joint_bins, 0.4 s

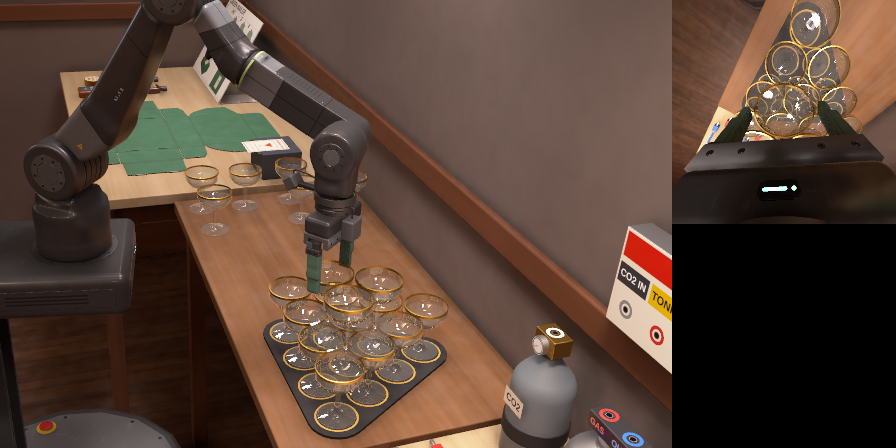R joints 28 42 74 0 64 12, 521 -319 209, 0 0 -100, 64 77 0, 96. Torso joints 483. Base. Camera 288 -1489 908, 18 87 -45, 98 -17 6

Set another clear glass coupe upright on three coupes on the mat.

116 105 142 128 137 142 222 128 128 128 128
